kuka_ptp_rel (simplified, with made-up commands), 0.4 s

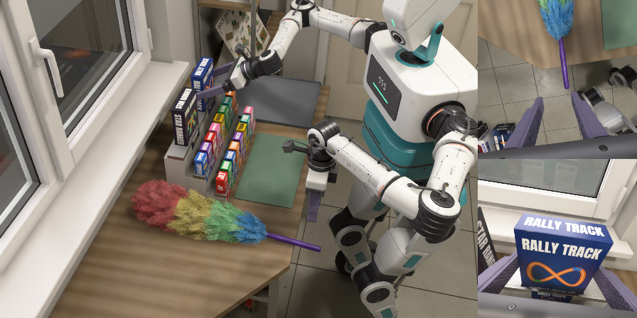R joints 84 61 -92 118 -157 83 -89, 596 -361 230, 78 -39 -49, -45 -89 0, 119. L joints 99 54 -89 117 98 -94 37, 397 222 197, 0 0 -100, -45 -89 0, 50. Torso joints 354. Base. Camera 784 1121 1255, -15 -72 -67, -98 21 -1

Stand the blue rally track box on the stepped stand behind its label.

R: PTP_REL {A1 0.02, A2 0.02, A3 0.00, A4 0.07, A5 0.00, A6 0.04, A7 0.01}
R: GRIP(128.0)
L: PTP_REL {A1 0.02, A2 0.04, A3 0.02, A4 0.07, A5 0.01, A6 0.00, A7 0.03}
